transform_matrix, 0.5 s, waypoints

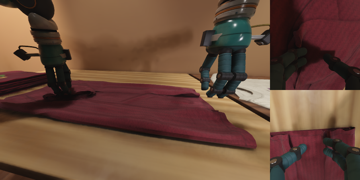R 454 -112 67, -4 0 -100, -100 -7 4, 33, tips 0 -26 145, 12 25 147, -12 25 147. L 423 352 35, 14 11 -98, 82 55 18, 33, tips 0 26 145, 12 -24 146, -12 -25 146. Base. Head 15 22. Camera 186 24 152, 90 24 -37, 26 -97 0
right matrix: 0.068 -0.997 -0.037 0.454 -0.998 -0.067 -0.004 -0.112 0.001 0.037 -0.999 0.067; gripper: 0.033; thumb: 0.000 -0.026 0.145; index: 0.012 0.025 0.147; middle: -0.012 0.025 0.147
left matrix: -0.557 0.819 0.140 0.423 0.831 0.546 0.108 0.352 0.011 0.177 -0.984 0.035; gripper: 0.033; thumb: 0.000 0.026 0.145; index: 0.012 -0.024 0.146; middle: -0.012 -0.025 0.146
base: 0.000 0.000 0.000
head: 0.262 0.384

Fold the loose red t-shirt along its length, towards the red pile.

right matrix: 0.068 -0.997 -0.037 0.454 -0.998 -0.068 -0.004 -0.111 0.001 0.037 -0.999 0.067; index: 0.012 0.024 0.147
left matrix: -0.560 0.819 0.123 0.387 0.828 0.553 0.090 0.324 0.006 0.152 -0.988 0.040; index: 0.012 -0.025 0.147; middle: -0.012 -0.025 0.147
